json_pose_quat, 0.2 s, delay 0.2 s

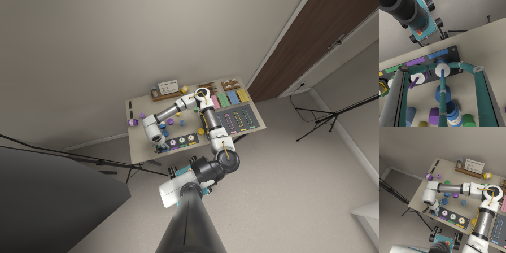R 338 66 35, -1 0 -100, 85 52 -1, 34, tips 0 -24 199, 21 11 199, -20 12 199. Camera 49 -27 1016, 33 -15 -93, -42 -91 0
{"arm": {"position": [0.338, 0.066, 0.035], "rotation": [0.002, -0.489, -0.872, 0.003], "gripper": 0.034, "thumb": [0.000, -0.024, 0.199], "index": [0.021, 0.011, 0.199], "middle": [-0.020, 0.012, 0.199]}}

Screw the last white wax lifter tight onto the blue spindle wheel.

{"arm": {"position": [0.338, 0.066, 0.034], "rotation": [0.000, -0.873, -0.489, 0.000], "gripper": 0.019, "thumb": [0.000, -0.016, 0.198], "index": [0.010, 0.006, 0.196], "middle": [-0.010, 0.005, 0.196]}}
